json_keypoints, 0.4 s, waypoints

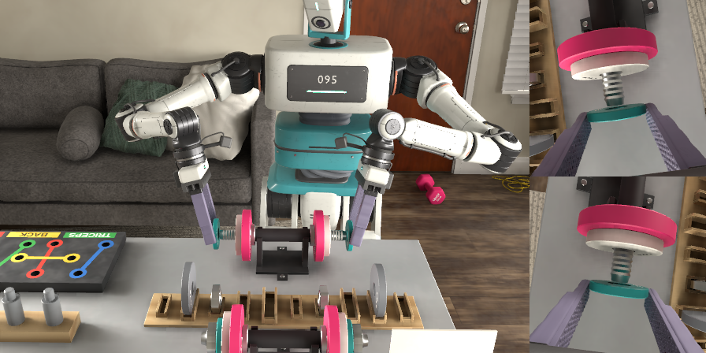R 475 -250 81, 22 26 -94, 97 7 24, 69. L 452 70 80, 25 -22 -94, -97 -7 -24, 69. Base. Camera 1555 -27 752, -90 -8 -43, -9 100 0
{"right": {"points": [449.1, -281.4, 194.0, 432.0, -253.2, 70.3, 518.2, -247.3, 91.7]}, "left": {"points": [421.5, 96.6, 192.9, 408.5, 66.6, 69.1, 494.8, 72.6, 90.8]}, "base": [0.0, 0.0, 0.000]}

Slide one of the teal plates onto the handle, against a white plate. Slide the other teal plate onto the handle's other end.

{"right": {"points": [447.7, -245.4, 194.3, 435.7, -217.2, 72.1, 509.8, -212.1, 89.9]}, "left": {"points": [423.8, 60.5, 194.0, 417.6, 30.7, 71.9, 490.8, 35.9, 90.3]}, "base": [-0.1, 0.1, 0.000]}
